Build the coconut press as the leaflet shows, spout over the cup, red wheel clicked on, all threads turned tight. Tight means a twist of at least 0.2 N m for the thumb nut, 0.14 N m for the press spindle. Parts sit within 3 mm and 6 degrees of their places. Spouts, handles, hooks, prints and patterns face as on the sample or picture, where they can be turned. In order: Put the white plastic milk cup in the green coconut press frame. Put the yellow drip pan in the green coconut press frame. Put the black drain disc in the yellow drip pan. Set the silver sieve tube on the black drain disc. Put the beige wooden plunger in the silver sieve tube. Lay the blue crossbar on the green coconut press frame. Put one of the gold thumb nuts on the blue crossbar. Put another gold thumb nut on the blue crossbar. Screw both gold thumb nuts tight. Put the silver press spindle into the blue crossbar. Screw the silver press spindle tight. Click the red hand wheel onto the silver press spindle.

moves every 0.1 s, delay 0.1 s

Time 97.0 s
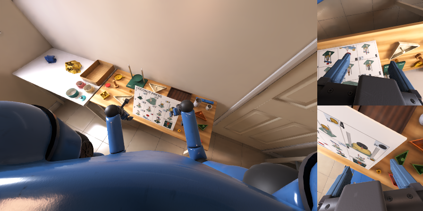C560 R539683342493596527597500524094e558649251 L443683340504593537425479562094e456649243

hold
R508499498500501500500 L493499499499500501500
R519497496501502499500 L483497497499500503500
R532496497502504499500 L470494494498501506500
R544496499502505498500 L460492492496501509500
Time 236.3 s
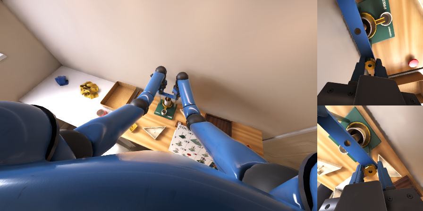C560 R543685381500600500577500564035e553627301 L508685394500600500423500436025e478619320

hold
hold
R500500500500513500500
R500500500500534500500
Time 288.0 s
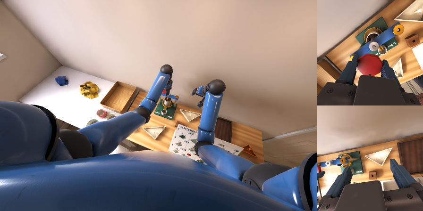C560 R575649359506591541593511464094e564644272 L520671386502600504539503408056e481626311

L513511502
L503510500
hold
L498500500500500500500
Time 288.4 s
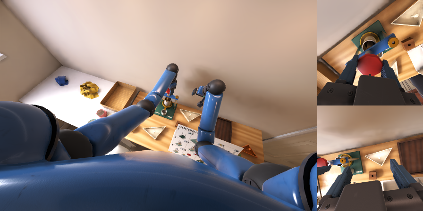C560 R575649359506591541593511464094e564644272 L526674387500600500540500409056e487618317

hold
L500500500500500500490
L500502500
L499504500
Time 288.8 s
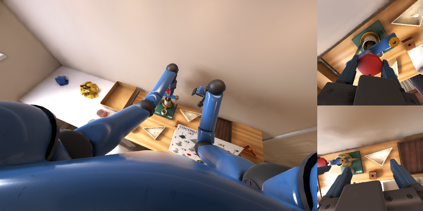C560 R575649359506591541593511464094e564644272 L525674387500600500540500409056e487618317

L499505499
L499507499
L500509500
L500510500
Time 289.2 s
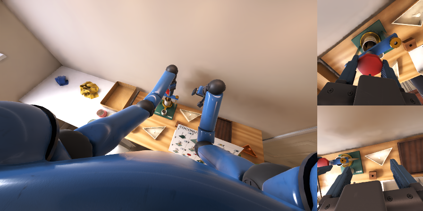C560 R576649359506591541593511464094e564644272 L525677387500600500540500409056e487618317

L500510500
L500512499
L500516499
L499520499
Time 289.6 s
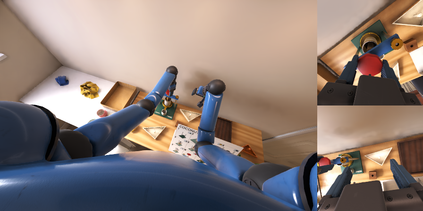C560 R576649360506591542593511464094e564644273 L526679389500600501540501409056e487617319

L499522499
L499523499
hold
hold
L499517499
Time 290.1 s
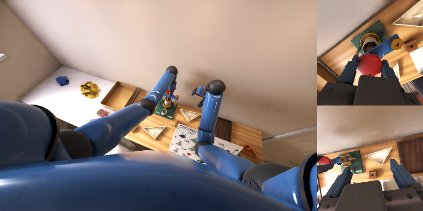C560 R576649360506591542593511464094e565644274 L526679390501600501541501409056e488617321

L499511499
L499505499
L500499499
L500498499
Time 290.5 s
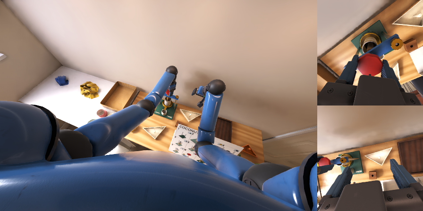C560 R576649359506591541593511464094e564644273 L525678388501600501541500409056e487618318

hold
hold
hold
L500498499499500501513
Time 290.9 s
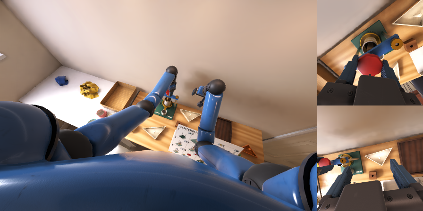C560 R576649359506591541593511464094e564644272 L525678387500600501541500409056e487618317

hold
L500498499500500500500
hold
L499498499
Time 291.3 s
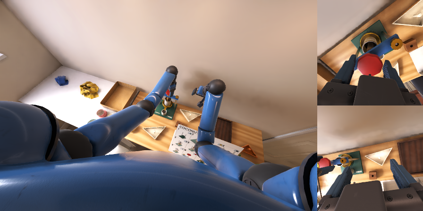C560 R575649359506591541593511464094e564644272 L525678387500600501541501409069e487618317

L499489500
L499479499
L493476496502500499500
L486479492505500498500
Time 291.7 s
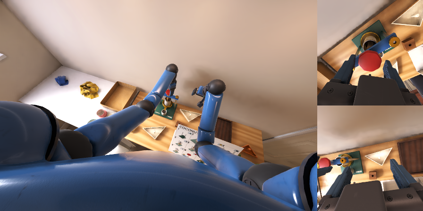C560 R575649359506591541593511464094e564644272 L525673387500600501541500409069e486618317

L476486488509500497500
L468493484512500495500
L462499481513500495500
L459502480512500496525
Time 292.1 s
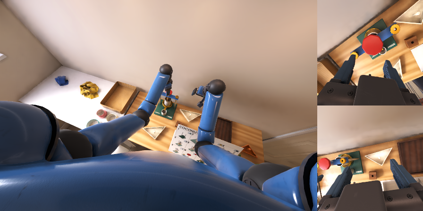C560 R575649359506591541593511464094e564644272 L515666382506599514541510409069e478631306

L458505479508500498500
L457508479505499501500
L456509480
L456509480501499503500
